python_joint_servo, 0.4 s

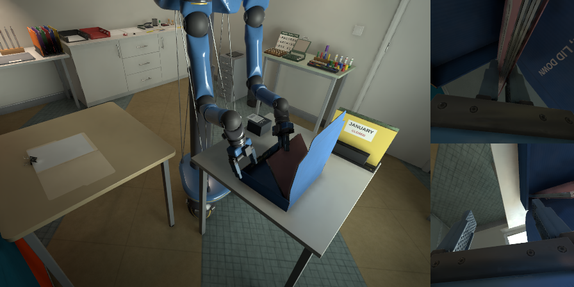R joints 26 21 93 18 -100 -20, 577 -380 205, 34 17 -93, -2 98 17, 90. L joints -29 15 85 12 -51 -76, 600 -114 176, 57 -51 -64, 75 1 66, 16. Torso joints 713. Base. Camera 965 -985 856, -55 58 -60, 70 71 5
right.servo_j([0.446, 0.363, 1.626, 0.306, -1.738, -0.342])
right.gripper.move(0.090)
left.servo_j([-0.503, 0.263, 1.478, 0.217, -0.894, -1.322])
left.gripper.move(0.016)
torso.move(0.713)
base.move(0.000, 0.000, 0.000)

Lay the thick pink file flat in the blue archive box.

left.servo_j([-0.544, 0.175, 1.494, 0.152, -0.725, -1.320])
left.gripper.move(0.000)
